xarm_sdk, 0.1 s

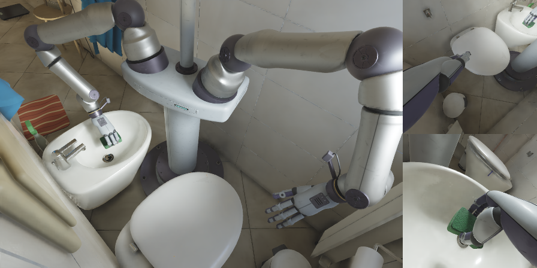R 188 -319 373, 1 0 -100, 32 95 0, 47, tips 17 18 137, 25 82 138, 6 82 138, -14 80 134. L 199 553 685, -50 -14 -85, -80 45 39, 34, tips 61 -114 82, 34 -159 105, 6 -170 111, -22 -160 106. Camera 652 402 1380, -57 -26 -78, -48 87 6
right.set_servo_cartesian([187.6, -319.1, 372.5, -180.0, 0.6, 161.2])
right.set_gripper_position(381)
right.move_thumb(17.2, 18.0, 137.2)
right.move_index(25.2, 81.6, 138.5)
right.move_middle(5.5, 82.1, 138.2)
right.move_ring(-14.3, 79.8, 134.4)
left.set_servo_cartesian([199.1, 553.1, 684.9, 155.2, -19.9, -110.4])
left.set_gripper_position(271)
left.move_thumb(61.1, -114.3, 81.7)
left.move_index(33.5, -159.1, 104.9)
left.move_middle(5.5, -169.8, 110.6)
left.move_ring(-22.2, -160.1, 105.9)

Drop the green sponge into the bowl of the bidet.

right.set_servo_cartesian([187.2, -319.3, 337.7, -179.8, 0.8, 161.1])
right.set_gripper_position(367)
right.move_thumb(16.2, 18.5, 137.2)
right.move_index(25.7, 84.6, 138.5)
right.move_middle(5.5, 86.1, 138.2)
right.move_ring(-14.8, 83.8, 133.9)
left.set_servo_cartesian([170.3, 551.5, 638.1, 160.2, -23.2, -115.7])
left.set_gripper_position(269)
left.move_thumb(61.5, -114.1, 81.7)
left.move_index(33.1, -159.2, 104.9)
left.move_middle(5.5, -169.7, 111.0)
left.move_ring(-22.4, -160.1, 105.9)
